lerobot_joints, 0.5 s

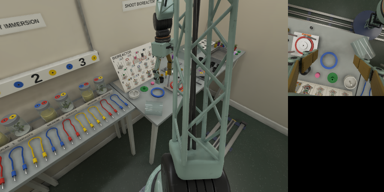R joints 40 28 113 -9 45 -39, 498 -437 209, -16 -2 -99, -10 99 0, 126. Torso joints 154. Base. Camera 41 155 738, 54 -48 -69, -67 -74 0
{"j1.pos": 39.6, "j2.pos": 28.3, "j3.pos": 113.2, "j4.pos": -9.1, "j5.pos": 45.1, "j6.pos": -38.7, "grip.pos": 71, "t1.pos": 154.5, "forward.pos": 0.0, "left.pos": 0.0, "turn_left.pos": 0.0}

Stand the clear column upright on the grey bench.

{"j1.pos": 39.5, "j2.pos": 30.6, "j3.pos": 109.6, "j4.pos": -6.5, "j5.pos": 56.0, "j6.pos": -15.3, "grip.pos": 73, "t1.pos": 154.5, "forward.pos": 0.0, "left.pos": 0.0, "turn_left.pos": 0.0}
